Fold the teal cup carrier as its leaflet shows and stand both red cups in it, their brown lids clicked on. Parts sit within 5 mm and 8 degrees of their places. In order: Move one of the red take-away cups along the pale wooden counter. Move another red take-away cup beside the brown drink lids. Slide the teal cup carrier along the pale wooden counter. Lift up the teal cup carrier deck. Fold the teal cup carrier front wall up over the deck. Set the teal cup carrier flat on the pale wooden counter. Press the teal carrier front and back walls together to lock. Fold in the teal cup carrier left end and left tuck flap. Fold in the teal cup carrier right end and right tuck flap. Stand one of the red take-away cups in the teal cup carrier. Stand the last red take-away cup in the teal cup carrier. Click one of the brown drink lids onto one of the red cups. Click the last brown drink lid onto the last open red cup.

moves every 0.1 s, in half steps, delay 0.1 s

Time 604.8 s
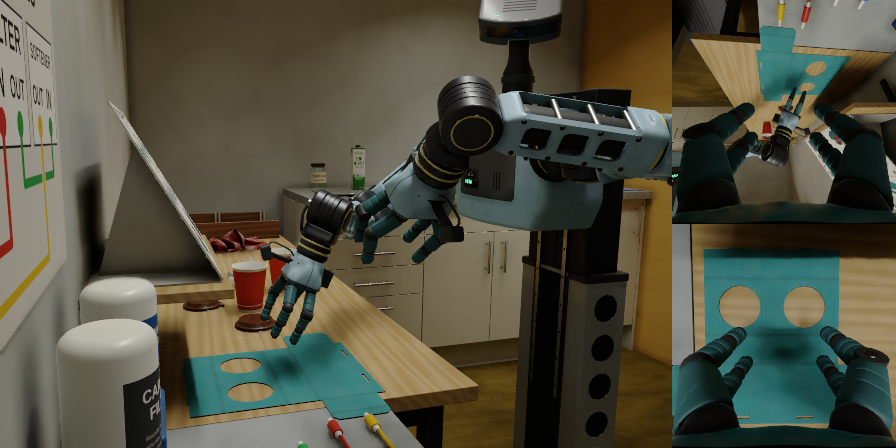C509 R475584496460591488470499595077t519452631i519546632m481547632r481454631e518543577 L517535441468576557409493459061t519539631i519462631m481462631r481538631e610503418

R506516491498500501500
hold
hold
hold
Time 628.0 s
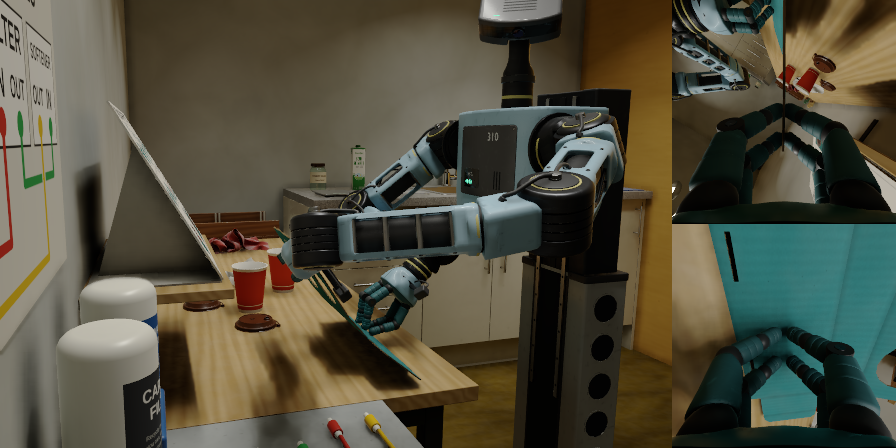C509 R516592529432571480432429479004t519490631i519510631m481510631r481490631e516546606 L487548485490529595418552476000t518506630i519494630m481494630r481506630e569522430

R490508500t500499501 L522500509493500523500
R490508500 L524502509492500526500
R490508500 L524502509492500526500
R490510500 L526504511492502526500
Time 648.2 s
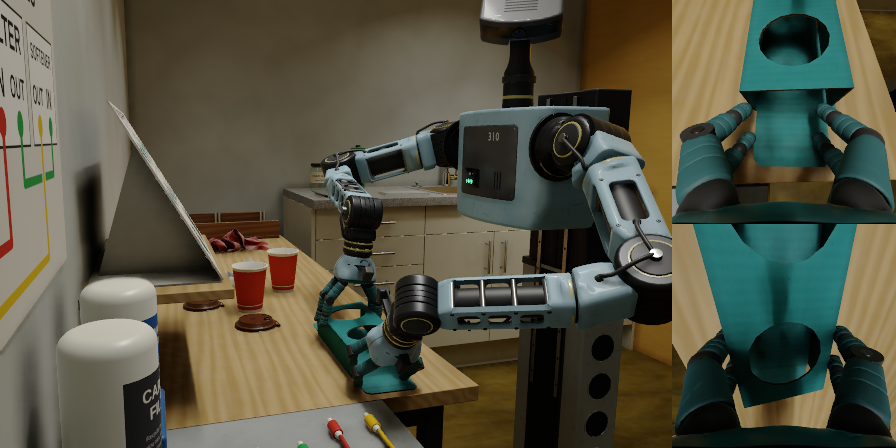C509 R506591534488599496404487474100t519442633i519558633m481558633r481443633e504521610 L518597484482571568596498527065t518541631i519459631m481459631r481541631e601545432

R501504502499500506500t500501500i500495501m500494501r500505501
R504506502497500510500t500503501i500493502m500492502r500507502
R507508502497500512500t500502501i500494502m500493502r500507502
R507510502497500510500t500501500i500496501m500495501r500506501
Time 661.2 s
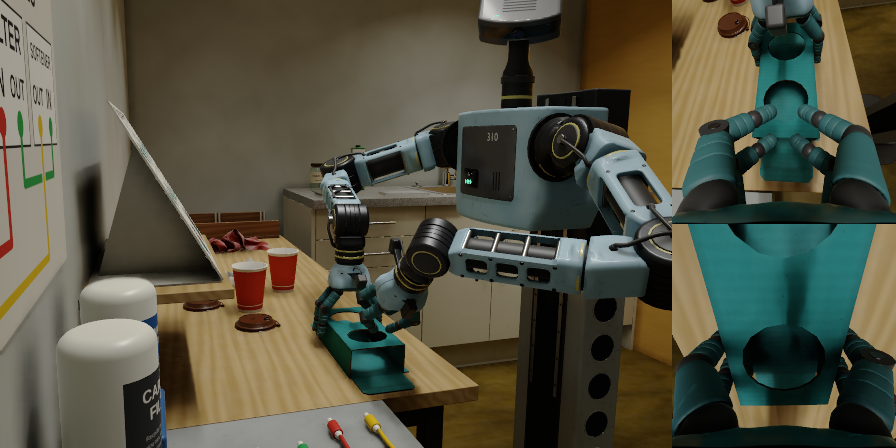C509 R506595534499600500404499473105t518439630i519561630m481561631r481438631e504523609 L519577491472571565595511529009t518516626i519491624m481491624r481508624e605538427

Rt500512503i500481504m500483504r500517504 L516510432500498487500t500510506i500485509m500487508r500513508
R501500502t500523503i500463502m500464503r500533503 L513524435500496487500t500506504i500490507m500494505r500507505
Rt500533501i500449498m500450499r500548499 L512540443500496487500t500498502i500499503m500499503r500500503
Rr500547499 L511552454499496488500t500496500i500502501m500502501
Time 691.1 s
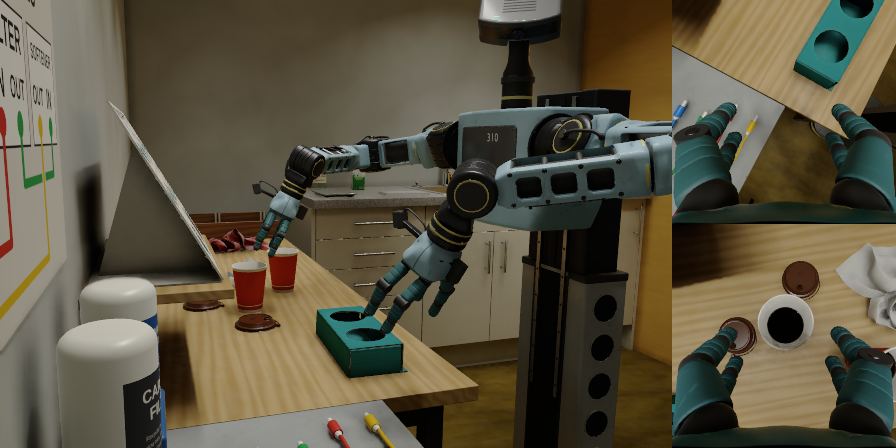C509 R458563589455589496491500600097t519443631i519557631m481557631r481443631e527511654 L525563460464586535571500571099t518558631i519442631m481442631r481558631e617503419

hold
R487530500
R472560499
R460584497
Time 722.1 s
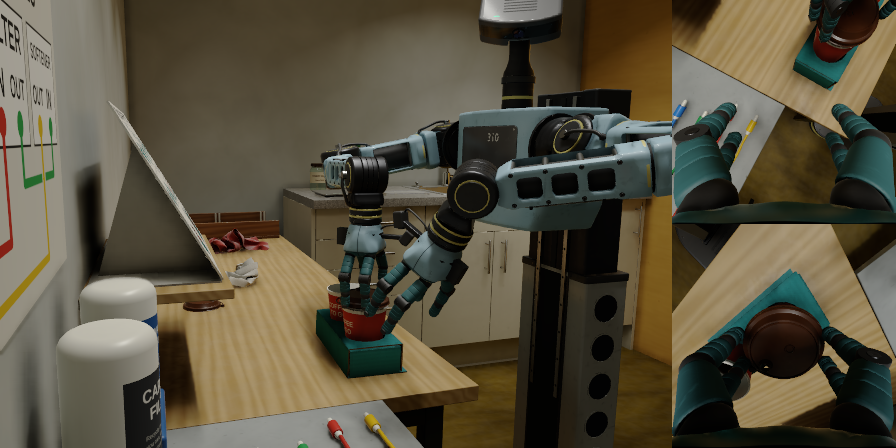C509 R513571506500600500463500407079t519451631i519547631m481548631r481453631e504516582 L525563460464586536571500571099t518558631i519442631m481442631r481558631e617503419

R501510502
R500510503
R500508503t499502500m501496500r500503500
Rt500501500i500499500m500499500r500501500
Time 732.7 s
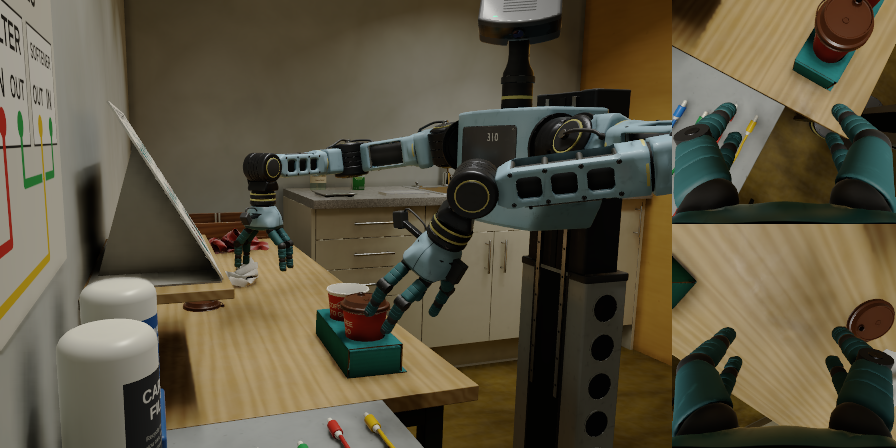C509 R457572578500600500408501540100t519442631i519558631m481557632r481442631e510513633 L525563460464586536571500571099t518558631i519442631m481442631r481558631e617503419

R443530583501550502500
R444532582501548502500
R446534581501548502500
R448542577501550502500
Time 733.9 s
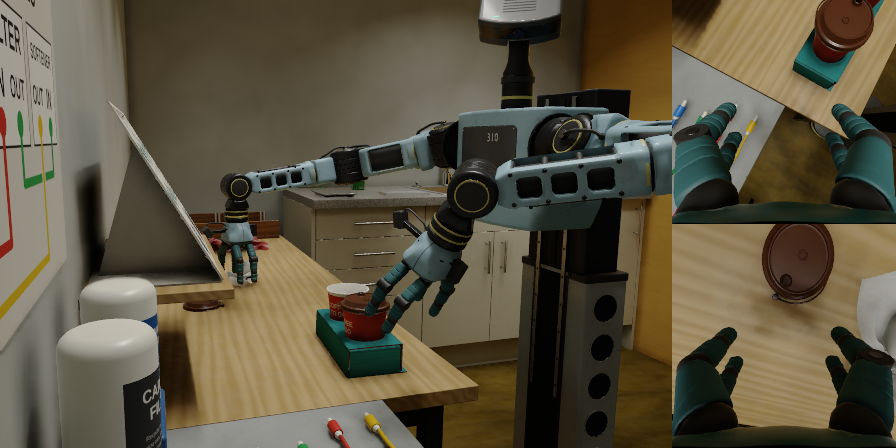C509 R438585604500600500445500583098t519443631i519557631m481557632r481443631e509518630 L525563460464586535571500571099t518558631i519442631m481442631r481558631e617503419

B500496504
B499486514
B498471528
B498458541
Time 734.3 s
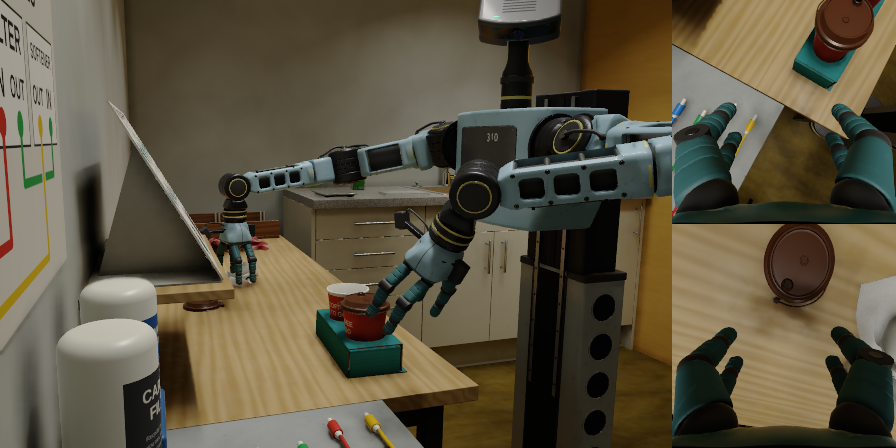C509 R436584603500600500443500582098t519443631i519557631m481557632r481443631e507518631 L526564460464586535570500572099t518558631i519442631m481442631r481558631e619503422

B498449550
B498446553
B498448550
B498456543
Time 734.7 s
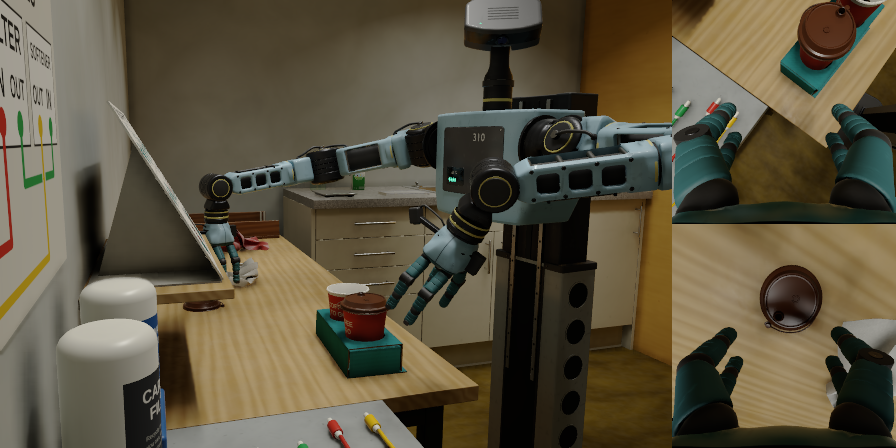C509 R424585600500600500432500573098t519443631i519557631m481557632r481443631e491518636 L533563472459586529559500581099t518558631i519442631m481442631r481558631e631503445

B498468533
B499482518
hold
hold
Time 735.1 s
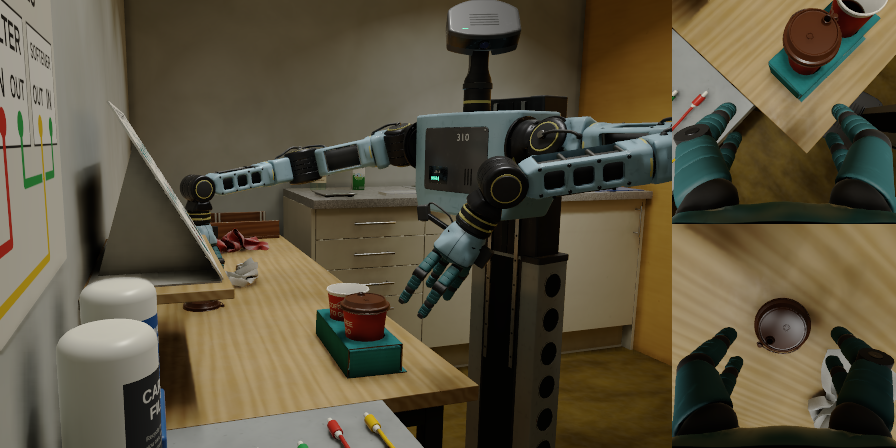C509 R416585596500600500425500566098t519443631i519557631m481557632r481443631e479518638 L537563479457587525550500587099t518558631i519442631m481442631r481558631e637503463

hold
hold
hold
hold
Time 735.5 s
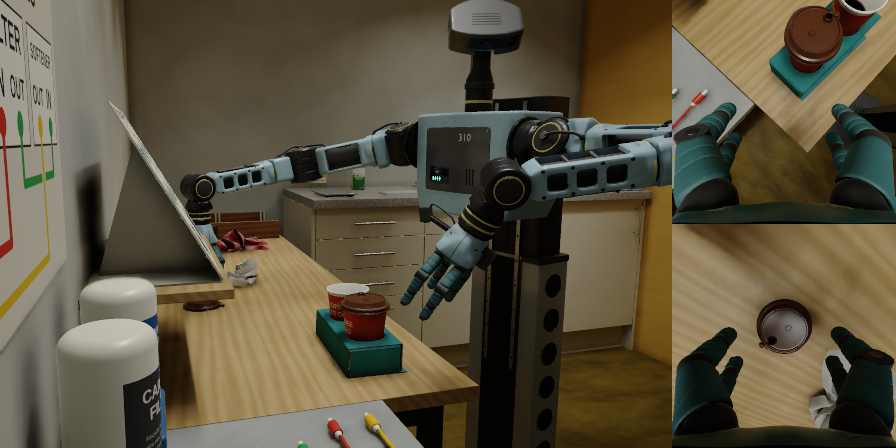C509 R416584595500600500425500566098t519443631i519557631m481557632r481443631e479518639 L538563478456586525550500586099t518558631i519442631m481442631r481558631e637503463

hold
hold
R506538501500504500500
R506576501500506500500
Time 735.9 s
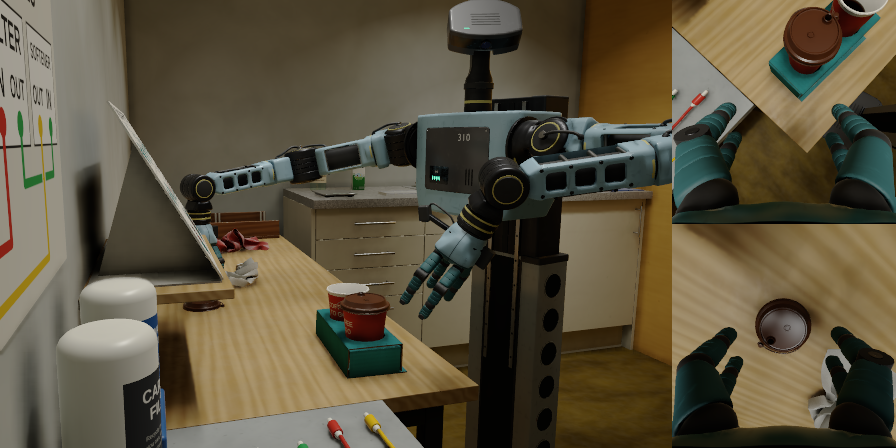C509 R416585596500600500425500566098t519443631i519557631m481557632r481443631e479518639 L538563479456586525550500586099t518558631i519442631m481442631r481558631e637503463

R507594502
R506582501
R504554502
hold
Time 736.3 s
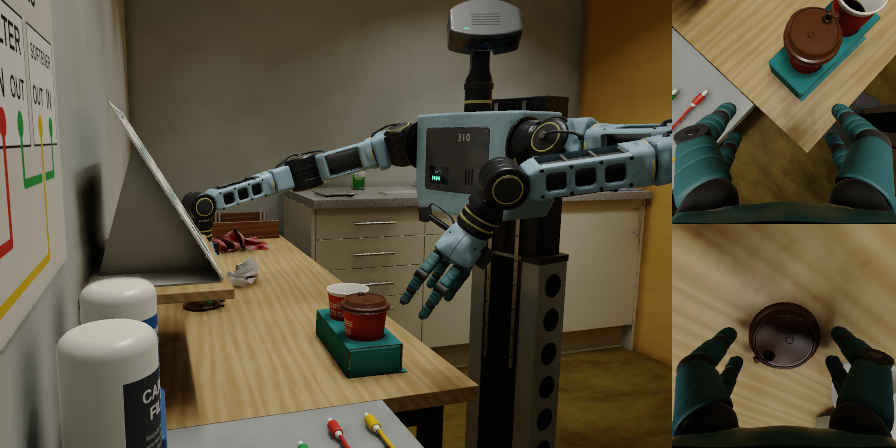C509 R417597596501600500427500568098t519443631i519557631m481557632r481443631e479523635 L538563479457586525550500586099t518558631i519442631m481442631r481558631e637503463

hold
hold
hold
Rm500500499
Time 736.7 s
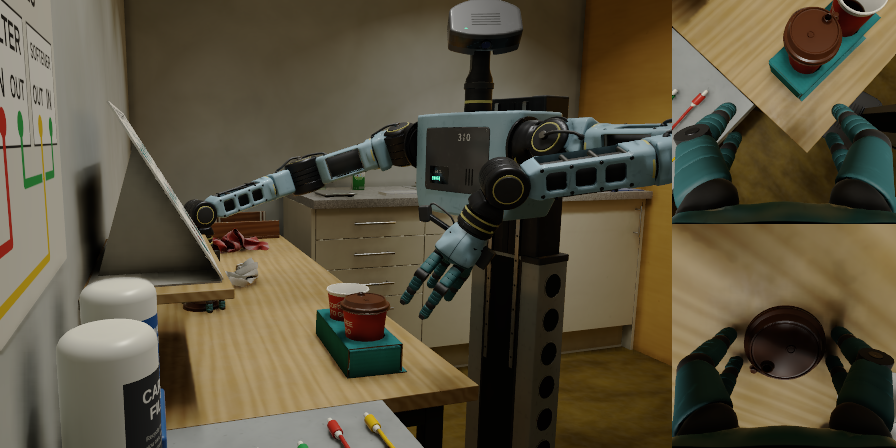C509 R417600596500600500427500568098t519443631i519557631m481557632r481443631e480524634 L538563479456586525550500586099t518558631i519442631m481442631r481558631e637503463

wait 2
Rt500512500i500488500m500489500r500511500
Rm500487500
Rt500512500i500488500m500487500r500511500
Rt500507500i500488500m500494500r500511500
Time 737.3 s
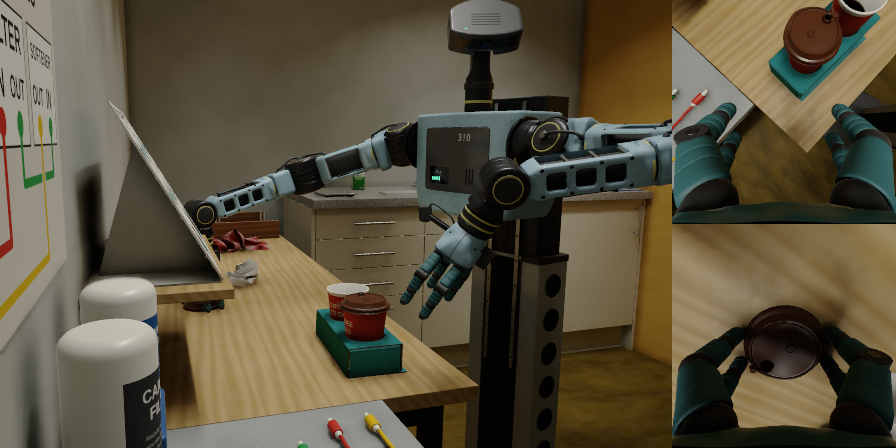C509 R417600596500600500427500568080t519452631i519549631m481549631r481450631e480524634 L538563478456586525550500586099t518558631i519442631m481442631r481558631e637503463

Rt500499500i500501500m500501500r500512500
Rt500503501i500497501m500495501r500503501
Rr500501501
Rt500504500i500495500m500493501
Rt500503500
Rr500502500
R503500500
hold
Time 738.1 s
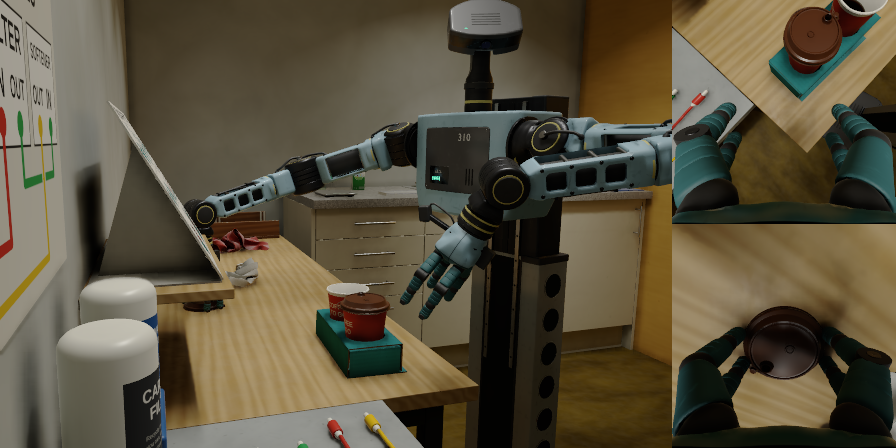C509 R417600596500600500427500568078t519453631i519547631m481549631r481452631e480524634 L538563479456586525550500586099t518558631i519442631m481442631r481558631e637503463

hold
R501496502
R501486502
R501458502500492500500
R501426502500482500500
R501394502500470500500
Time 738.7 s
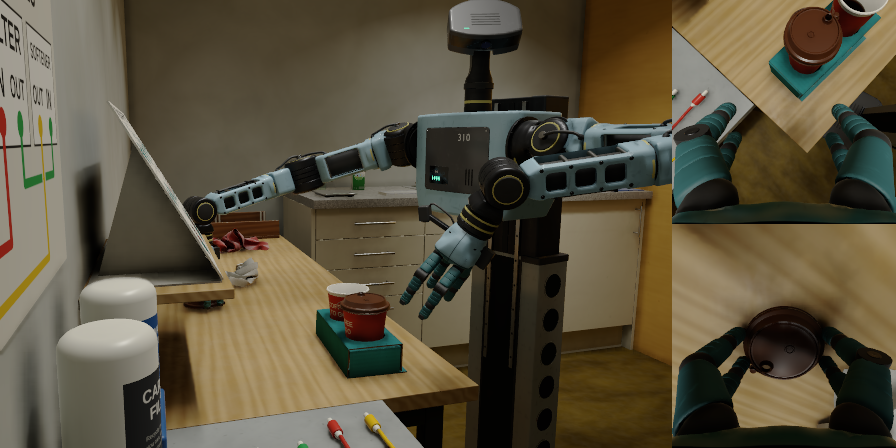C509 R417597596500600500425500567078t519453631i519547631m481549631r481452631e480523635 L538563478457586525550500586099t518558631i519442631m481442631r481558631e637503463

R503376500500460500500
R503366500500452500500e495448524
R503362500500450500500e492442516
R509362498500448500500
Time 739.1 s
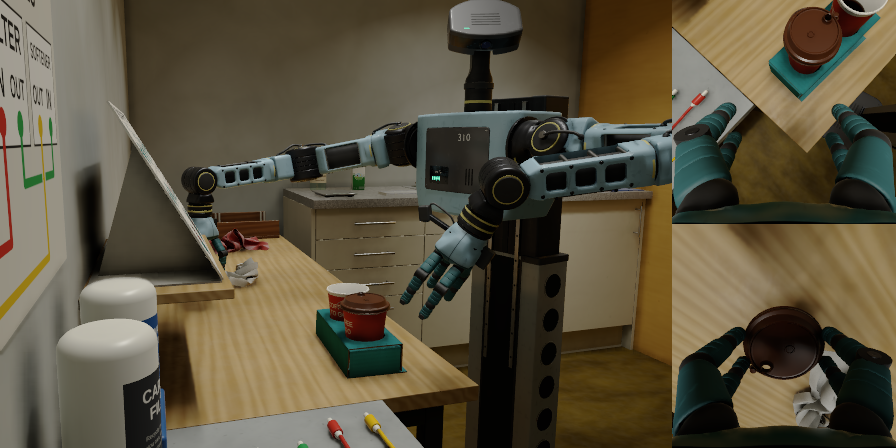C509 R417577596499600500413499548078t519453631i519547631m481549631r481452631e479517641 L538563479456586525550500586099t518558631i519442631m481442631r481558631e637503463

R522368493502448499500
R552390483500448497500
R585418473500448497500
R609452462500448497500
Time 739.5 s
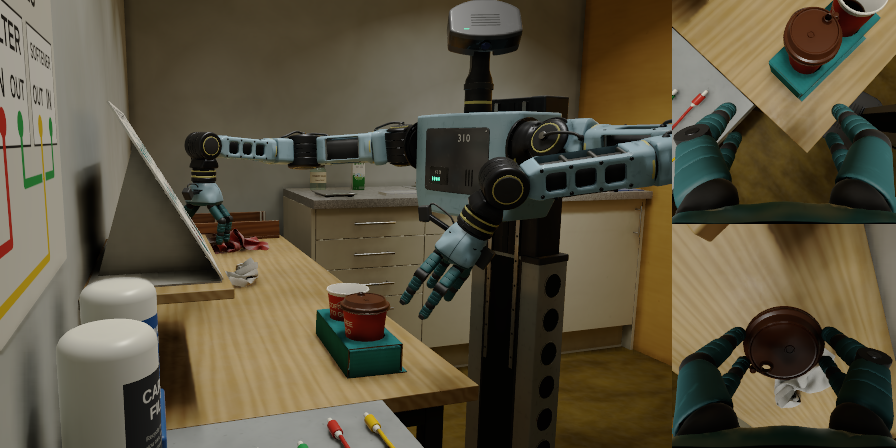C509 R421558594499600500402499522078t519453631i519547631m481549631r481452631e479509644 L538563479457586525550500586099t518558631i519442631m481442631r481558631e637503463

R621476454500448497500
R623490444500450497500
R623496437500450497500
R622500430500448497500
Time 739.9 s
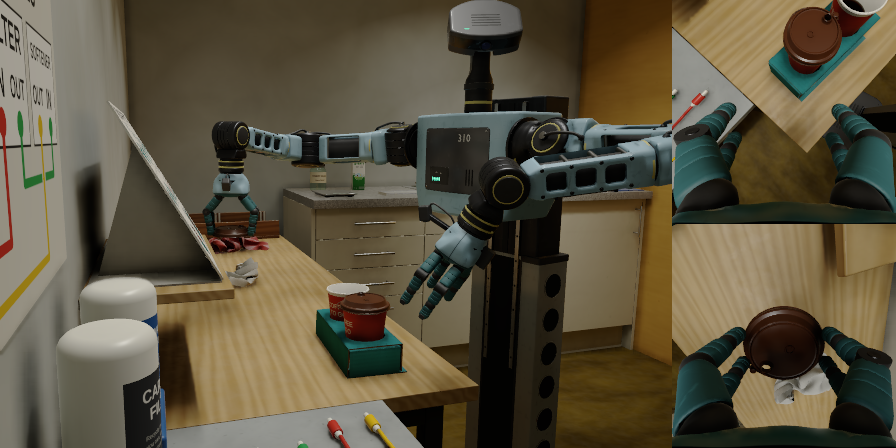C509 R440553586499600500400499493078t519453631i519547631m481549631r481452631e481508651 L538563479457586525550500586099t518558631i519442631m481442631r481558631e637503463

R621500428500448497500e491498479
R620500424500448497500e487498467
R618500423499448498500
R617500419499448498500
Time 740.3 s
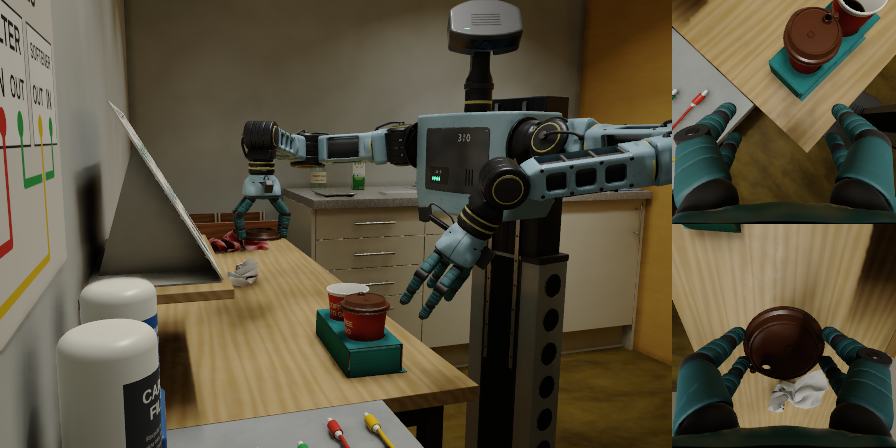C509 R459553575499600501406499465078t519453631i519547631m481549631r481452631e480508649 L538563479457586525550500586099t518558631i519442631m481442631r481558631e637503463

R614500419499448498500
R613500417500448497500
R610500414500448497500
R608500411499448498500
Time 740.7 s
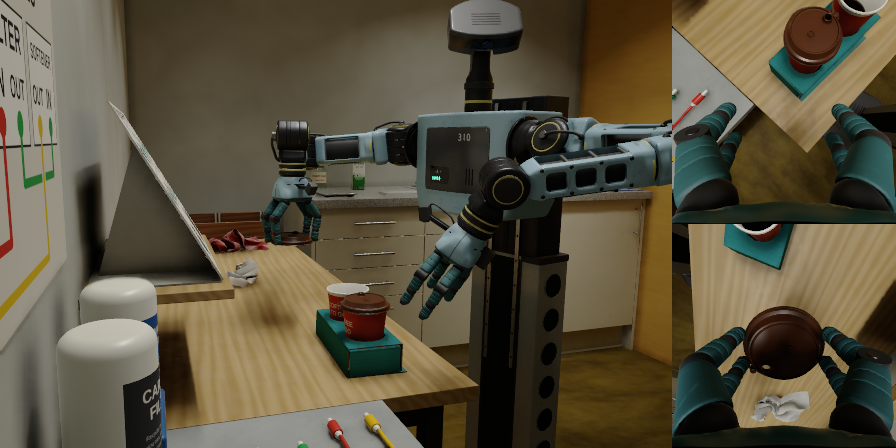C509 R478553561499600501420500440078t519453631i519547631m481549631r481452631e477509639 L538563478457586525550500586099t518558631i519442631m481442631r481558631e637503463

R602500406499448498500
R588508401499448498500e500500387
R572520400499450498500
R551542421499456498500
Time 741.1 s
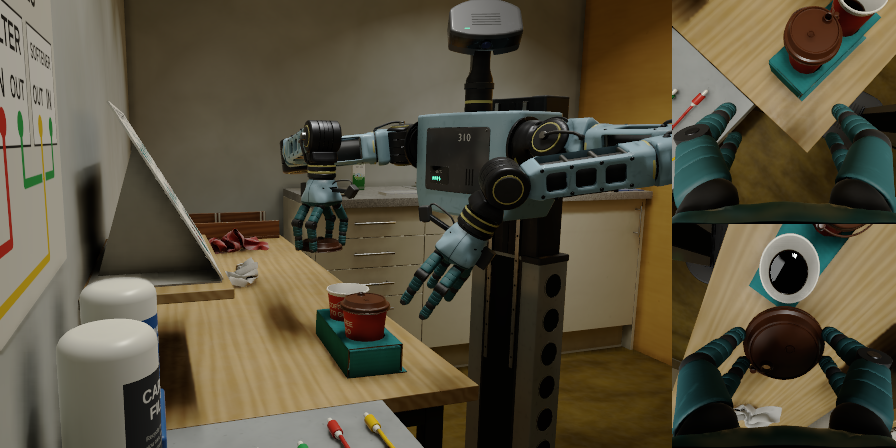C509 R493554546500600501441500419078t519453631i519547631m481549631r481452631e476510622 L538563478457586525550500586099t518558631i519442631m481442631r481558631e637503463

R532556446497466500500
R516548475497478500500
R506530491
hold
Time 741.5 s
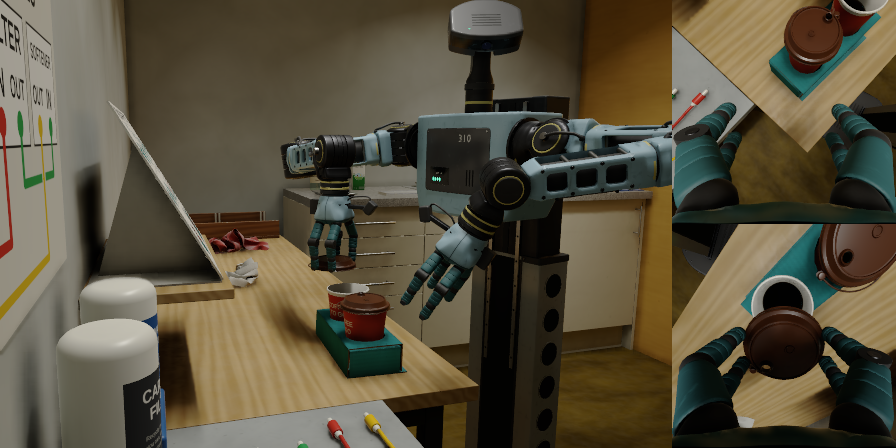C509 R499562537500600501457501410078t519453631i519547631m481549631r481452631e478513610 L538563478456586525550500586099t518558631i519442631m481442631r481558631e637503463

hold
hold
hold
R524516495
R544532489
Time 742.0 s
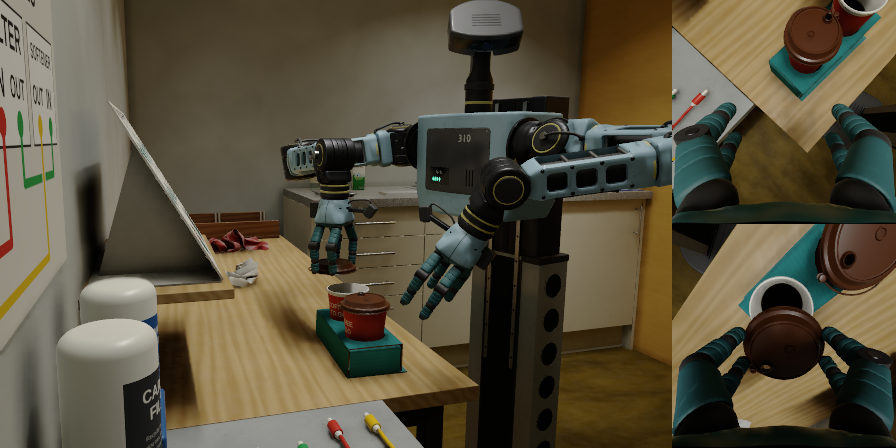C509 R499563537500600500458500409078t519453631i519547631m481549631r481452631e478514610 L538563478456586525550500586099t518558631i519442631m481442631r481558631e637503463

R548544487
R536542491
R519530496
hold
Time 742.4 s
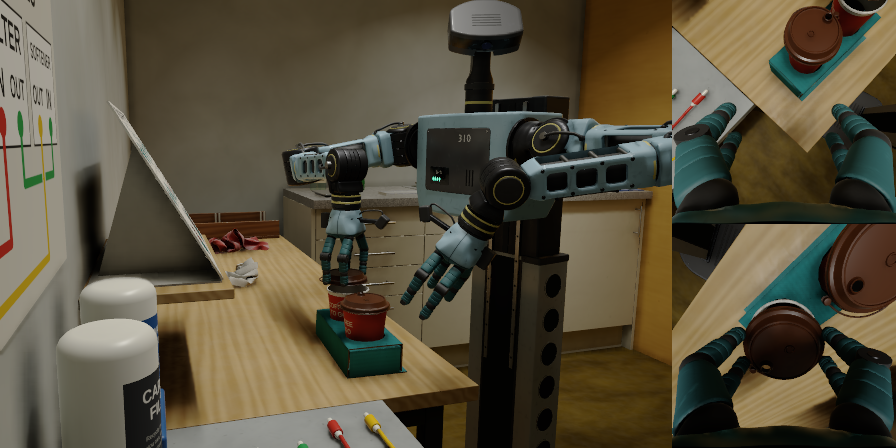C509 R505568534500600500458500409078t519453631i519547631m481549631r481452631e480517607 L538563478456586525550500586099t518558631i519442631m481442631r481558631e637503463

hold
hold
hold
R500502503
R500504503
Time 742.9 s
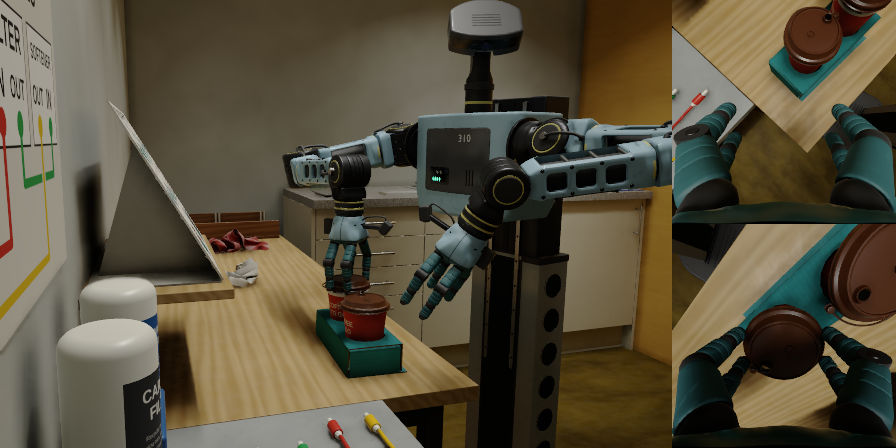C509 R506571534500600500458500409078t519453631i519547631m481549631r481452631e480518606 L538563478456586525550500586099t518558631i519442631m481442631r481558631e637503463

R500508503
R500510503
R501510502
R501508502t499502500i500497500m500496500r501502500
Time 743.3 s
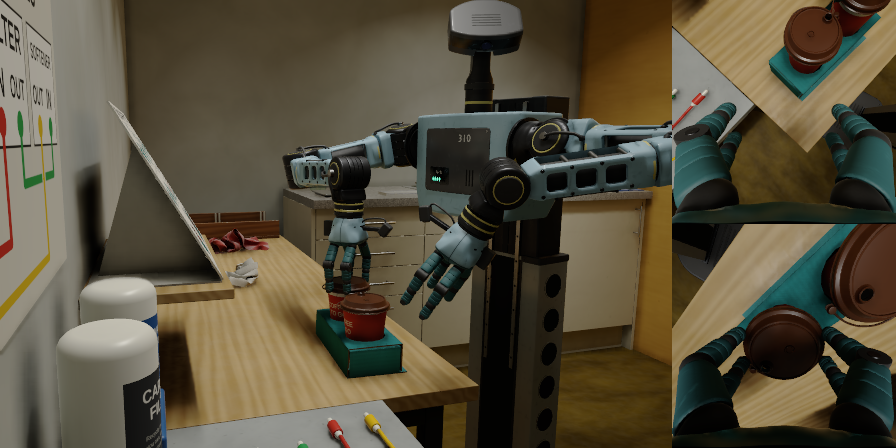C509 R506572534500600500458500409078t519453631i519547631m481549631r481452631e480518606 L538563478456586525550500586099t518558631i519442631m481442631r481558631e637503463

Rt500501500i500499500m500499500r500501500
Rt500499500i500501500m500501500r500499500
Rt500497500i500504500m500503500r500497500
Rt500496500i500505500m500504500r500496500
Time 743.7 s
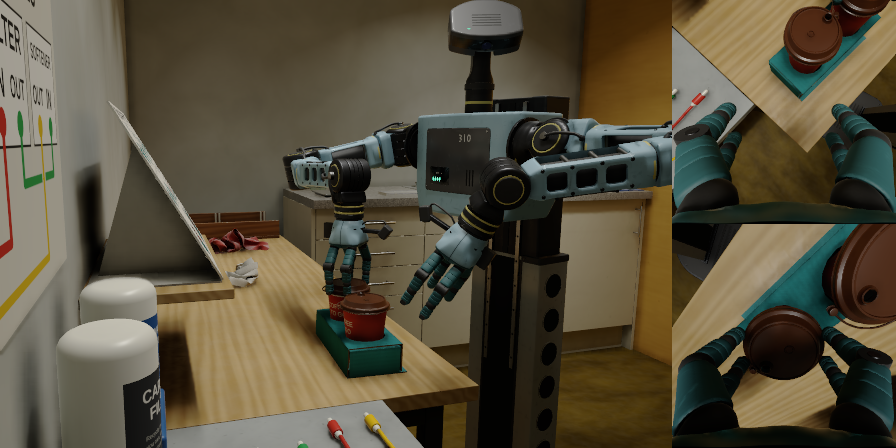C509 R506573534500600500458500409079t519452631i519547631m481549631r481451631e480519606 L538563478456586525550500586099t518558631i519442631m481442631r481558631e637503463

hold
Rt500498500i500504500m500501500
Ri500502500
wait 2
R501492504i500499500m500499500r500501500
R501488504t500506500i500493500m500494500r500505500
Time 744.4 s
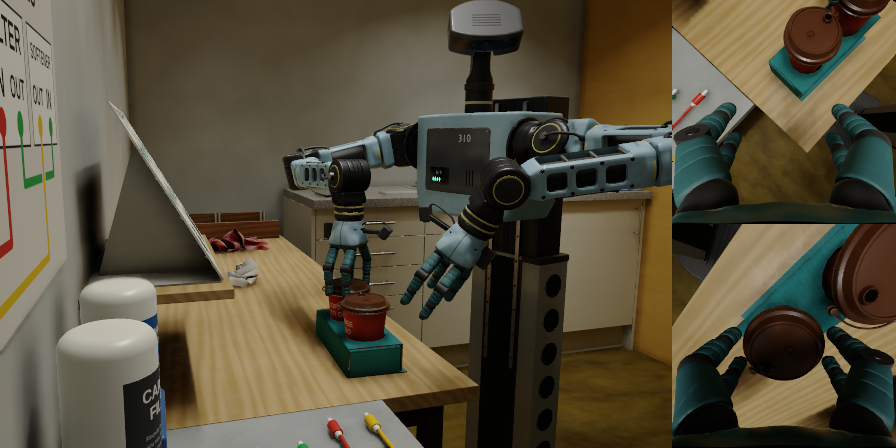C509 R506573534500600500458500409088t519448631i519552631m481552631r481448631e480519606 L538563478456586525550500586099t518558631i519442631m481442631r481558631e637503463

R500488503t500512500i500487500m500488500r500511500
R501492502t500512500i500487500m500488500r500511500
Rt500501500i500489500m500499500r500511500
Rt500501500i500497500m500497500r500502500
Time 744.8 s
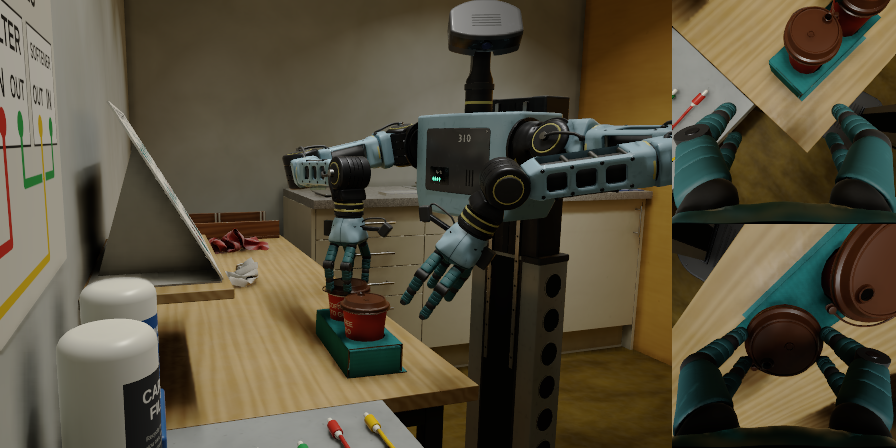C509 R506571534500600500458500409070t519457631i519543631m481545631r481455631e480518606 L538563478456586525550500586099t518558631i519442631m481442631r481558631e637503463

Rt500508500i500490500m500488500r500510500
R500502503t500510499i500489499m500486499r500511499
R500506503t500510499i500488499m500486499r500513499
R500514503t500509499i500487499m500487499r500513499
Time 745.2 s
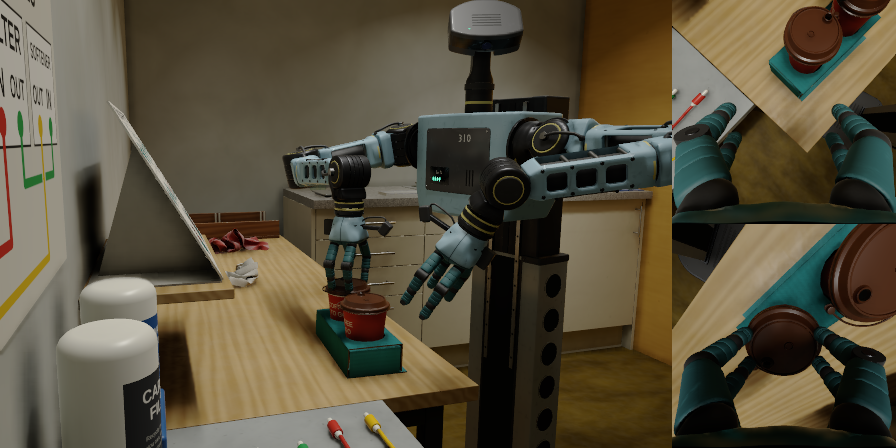C509 R506571534500600500458500409061t519461631i519538631m481540631r481460631e480518606 L538563478456586525550500586099t518558631i519442631m481442631r481558631e637503463

R500520503t499510499i500485498m500485498r500514498
R500526503t499511499i500484498m500484498r500516498
R500528503t499512499i500483498m500482498r500517498
R500522503
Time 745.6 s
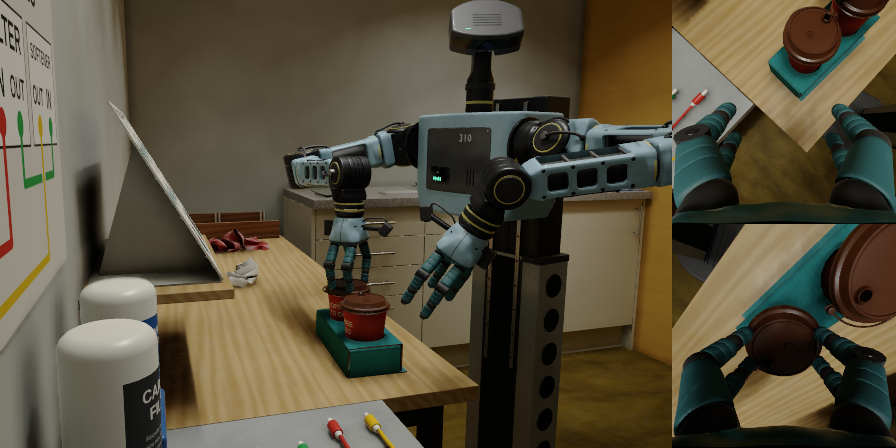C509 R506572534500600500458500409061t519461630i519538631m481540631r481460631e480518606 L538563479456586525550500586099t518558631i519442631m481442631r481558631e637503463

R500510503
R500498503i500482498
R500496503t499506501i500490500m500489500r500511500
R501496504t499495501i500504501m500502501r500497501
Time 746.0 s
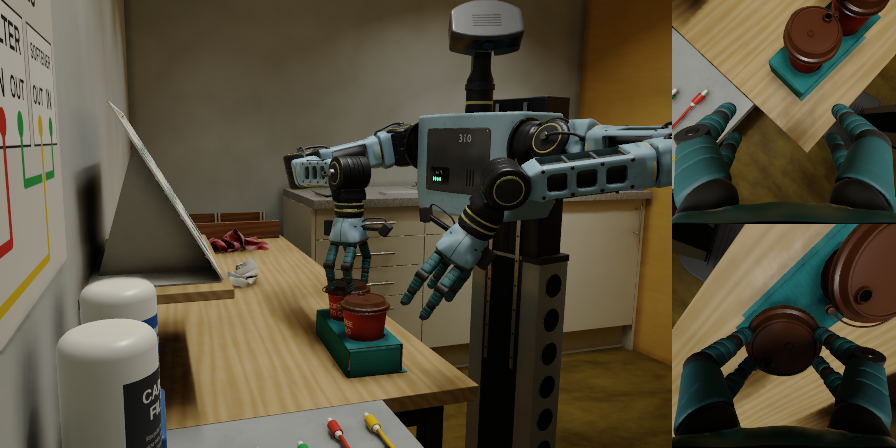C509 R506571534500600500458500409061t519461630i519538631m481540631r481460631e480518606 L538564478456586525550500586099t518558631i519442631m481442631r481558631e637504463

R501496504t499488500i500514500m500512500r500489500
Rt500486500i500516500m500514500r500487500
Ri500513499m500513499r500489499
Rt500496500i500506500m500506500r500495500
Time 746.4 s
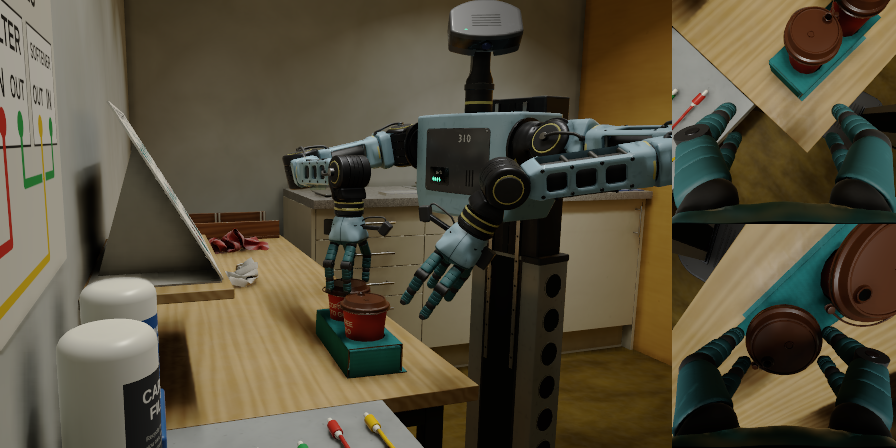C509 R506571534500600500458500409084t519449631i519550632m481550631r481450631e480518606 L538563478456586525550500586099t518558631i519442631m481442631r481558631e637503463

Ri500501500m500502500
R500502503
R501514504t500501500m500499500
R501526504
R501526502
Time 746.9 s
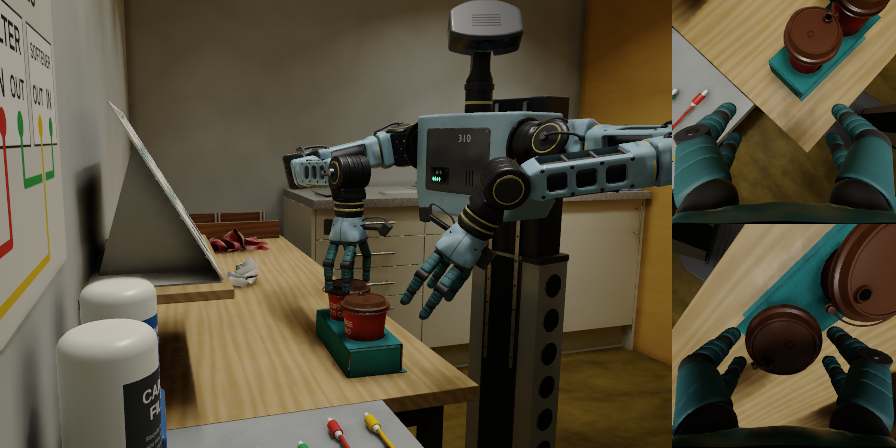C509 R506571534500600500458500409089t519447631i519553631m481553631r481447631e480518606 L538563478456586525550500586099t518558631i519442631m481442631r481558631e637503463

R501518502
hold
hold
hold
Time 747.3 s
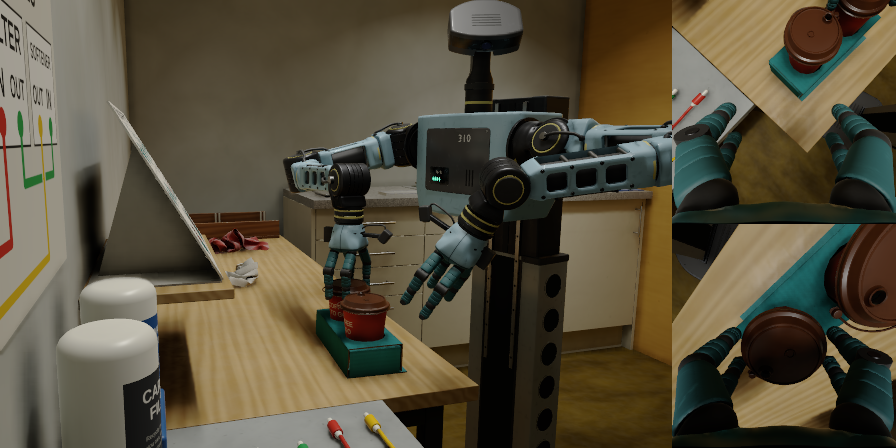C509 R506575534500600500458500409089t519448631i519553631m481553631r481447631e480520606 L538563478456586525550500586099t518558631i519442631m481442631r481558631e637503463

hold
Rt500504500i500490500m500495500r500510500
hold
Rt500504500i500496500r500504500
Rt500501500i500500499m500499500r500501500
Rt500504501i500493501m500492501r500508501
Rt500509501i500485501m500485501r500516501
Rt500512500i500480500m500480500r500520500
Rm500481500
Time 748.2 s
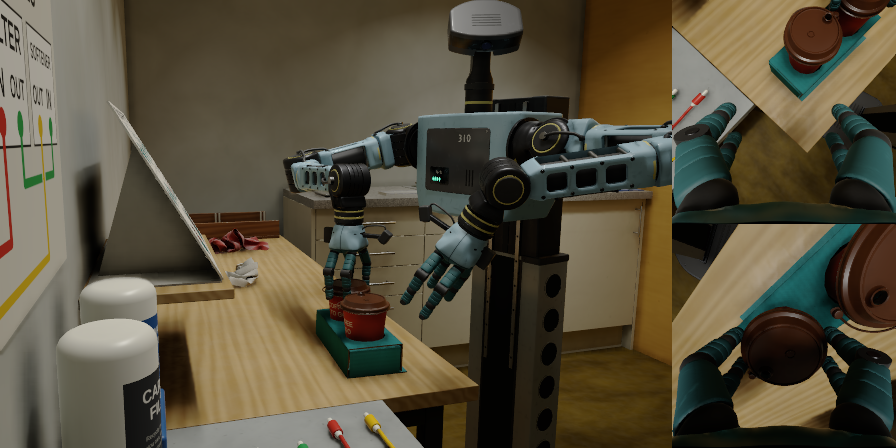C509 R506575534500600500458500409079t519452632i519547631m481549631r481452631e480520606 L538563478456586525550500586099t518558631i519442631m481442631r481558631e637503463

R500496503
R500490503
R500482503
R498472504
R496472505
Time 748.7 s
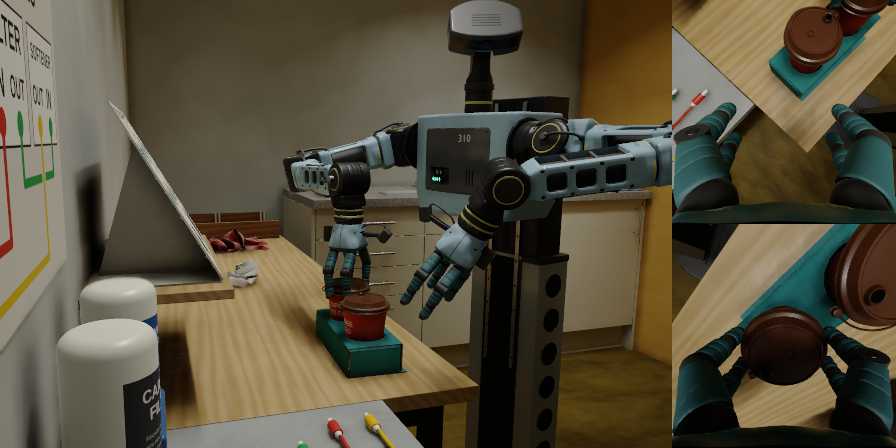C509 R506574534500600500458500409078t519453631i519547631m481549631r481453631e480520607 L538563478456586525550500586099t518558631i519442631m481442631r481558631e637503463

R498478504
hold
R500494503
hold
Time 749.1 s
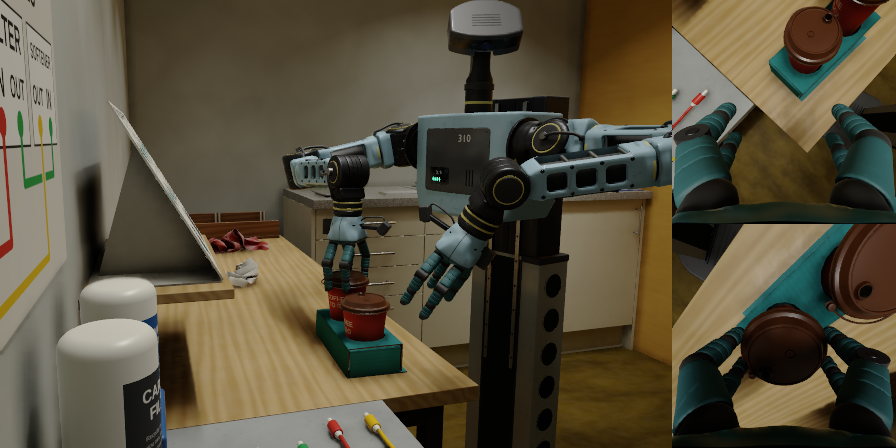C509 R505571534500600500458500409078t519453631i519547631m481549631r481453631e480518607 L538563478456586525550500586099t518558631i519442631m481442631r481558631e637503463

hold
R501508502500504500500
R504518502500508500500e502502499
R504524502
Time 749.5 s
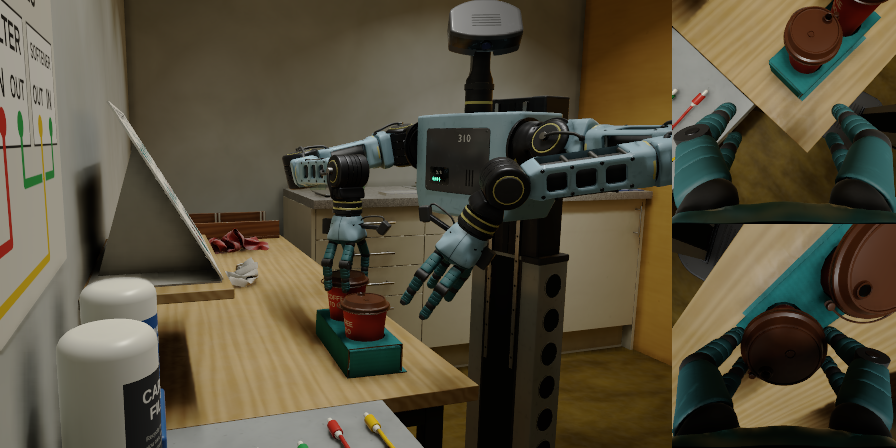C509 R505571534500600500457500410078t519453631i519547631m481549631r481453631e480518607 L538563478456586525550500586099t518558631i519442631m481442631r481558631e637503463

R504524502t500507500i500486500m500486500r500514500
R501516502t500502500i500495500m500495500r500505500
Rt500499500i500501500m500501500r500499500
Rt500497500i500503500m500503500r500497500
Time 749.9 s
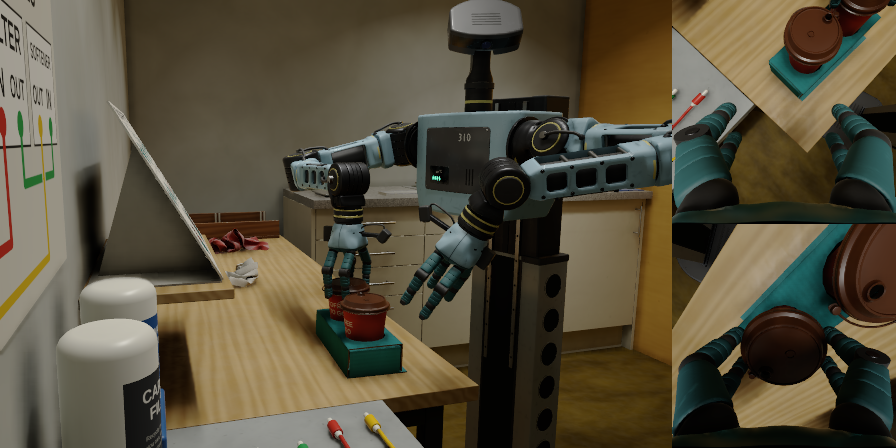C509 R506575534500600500455500411079t519452631i519547631m481549631r481452631e480519607 L538563478456586525550500586099t518558631i519442631m481442631r481558631e637503463

Rt500495500i500505500m500505500r500495500
Rt500490500i500510500m500510500r500490500
Rt499491500m500506500r500492500
Rt499496500i500506500r500495500
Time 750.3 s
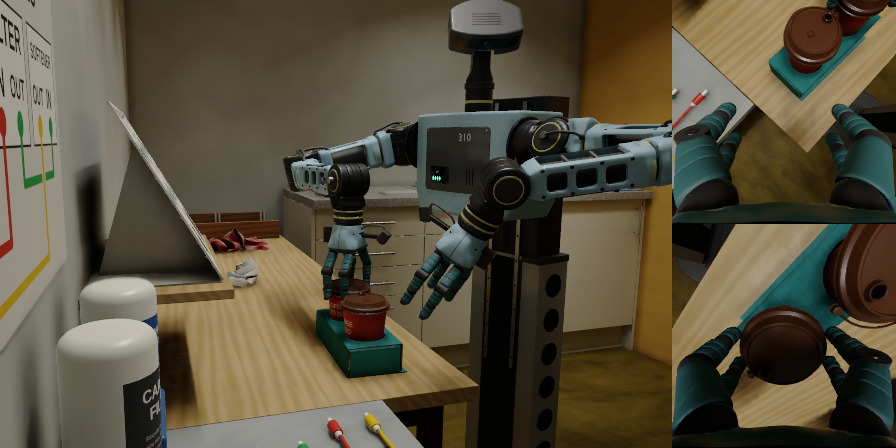C509 R506575534500600500455500411090t519446631i519553631m481555631r481447631e480519607 L538563478456586525550500586099t518558631i519442631m481442631r481558631e637503463

Ri500502500
hold
hold
R499456508498500501500
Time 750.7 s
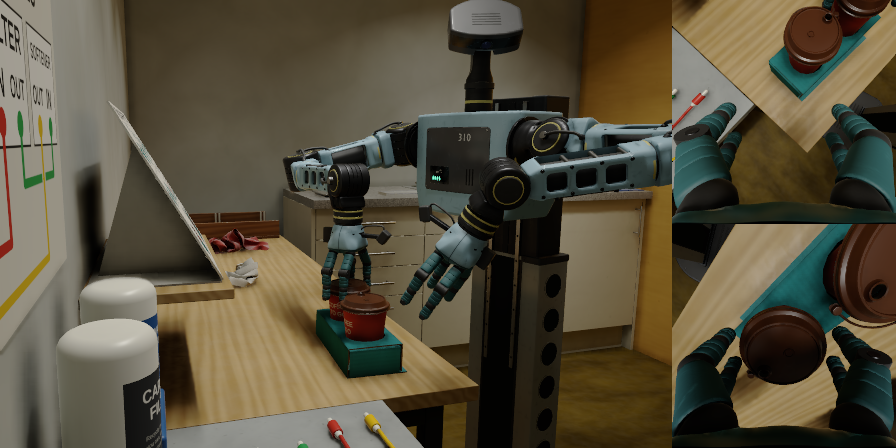C509 R506575534500600500455500411100t518442631i519558631m481558631r481442631e480519607 L538563478456586525550500586099t518558631i519442631m481442631r481558631e637503463

R495416516495500504500
R481402547489500506500
R466412581486500508500
R454430608484500509500
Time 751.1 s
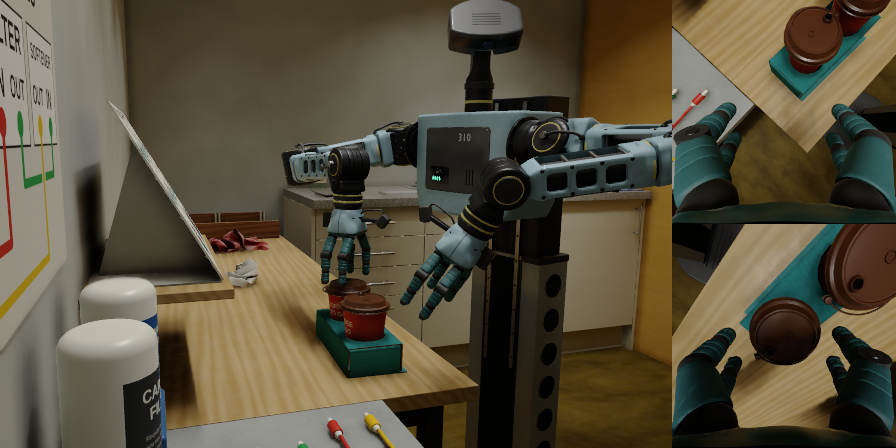C509 R504565536499600497455497411100t518442631i519558631m481558631r481442631e479516610 L538563478456586525550500586099t518558631i519442631m481442631r481558631e637503463

R447440623483500510500
R445448627483500510500e512472664
R449452621484502512500e526468663
R465466589489502508500
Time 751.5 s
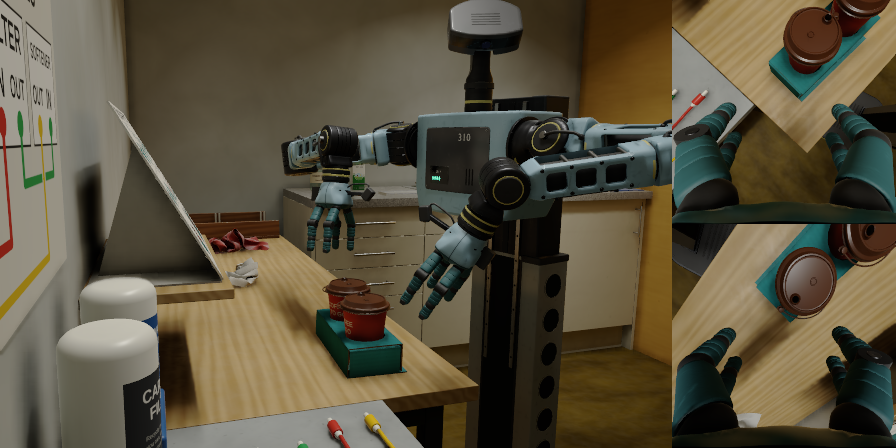C509 R496555554493599487455485412100t518442631i519558631m481558631r481442631e477511633 L538563478456586525550500586099t518558631i519442631m481442631r481558631e637503463

R481482552
hold
hold
R500498503
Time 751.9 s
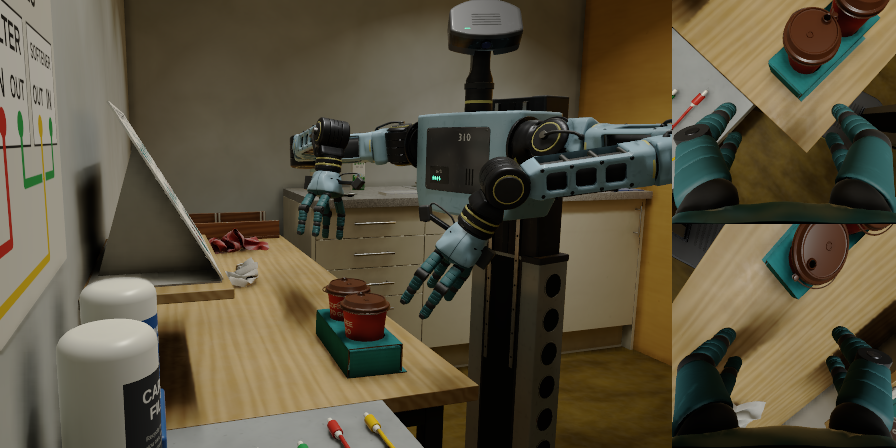C509 R491551565490598482455479413100t518442631i519558631m481558631r481442631e480508648 L538563479456586525550500586099t518558631i519442631m481442631r481558631e637503463

hold
hold
hold
hold
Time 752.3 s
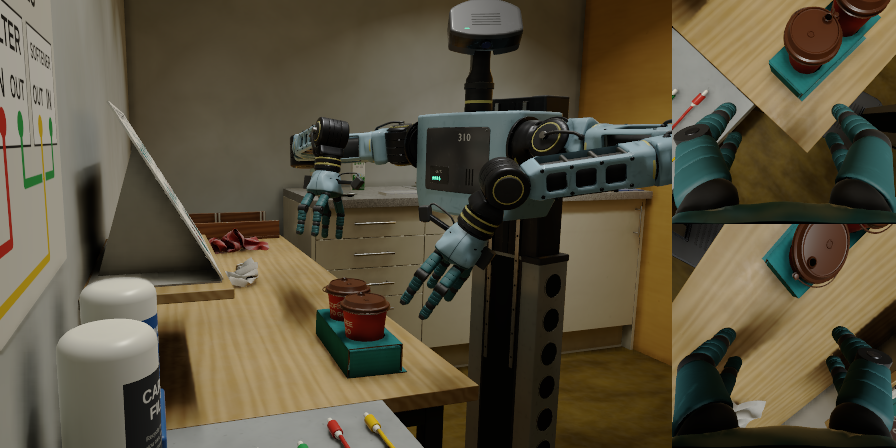C509 R491551565490598482455479413100t518442631i519558631m481558631r481442631e480508648 L538563478456586525550500586099t518558631i519442631m481442631r481558631e637503463

hold
hold
hold
hold
